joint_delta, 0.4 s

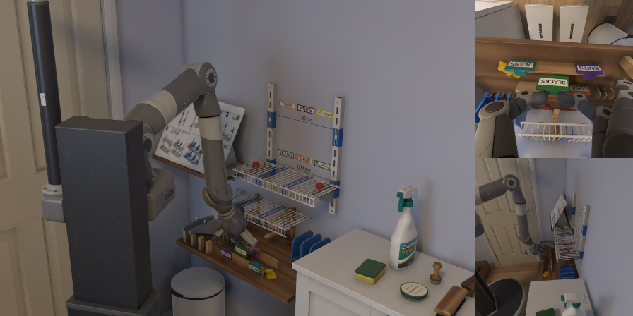R joints 12 68 -10 117 6 -37 -60, 521 -209 86, 40 -23 -89, 50 86 0, 16, tips 0 -23 158, 30 113 166, 0 16 160, -30 113 166. Torso joints 929. Base. Camera -1366 -697 1131, 91 25 -34, 26 -97 0

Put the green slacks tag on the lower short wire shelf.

R472379450563496579458485t500505497i500486509m500492496r500486508 T502 B500500500
